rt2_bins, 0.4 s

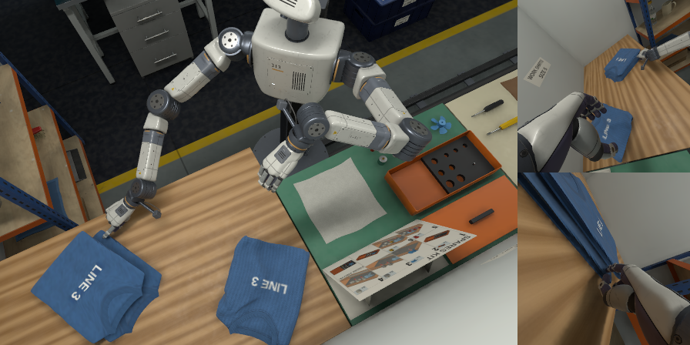R 729 -526 807, 9 -45 -89, 89 -35 27, 0, tips 33 78 94, 26 119 117, 5 40 64, -10 38 59, -22 37 55. L 531 66 1218, 1 0 -100, -81 59 -1, 60, tips 15 -9 124, 21 -84 126, 4 -84 125, -12 -84 122, -27 -87 110. Base. Camera 967 191 2201, -39 -16 -91, -29 95 -4

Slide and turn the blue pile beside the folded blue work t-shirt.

0 116 144 128 128 131 130 255 128 128 128 129 124 129 128 128 128 128 128 128 128 128 128 128 128 128 128 128 128 96 128 128 128 128 128 128 128 128 128 128 128 128 128 128 128 128 128 128
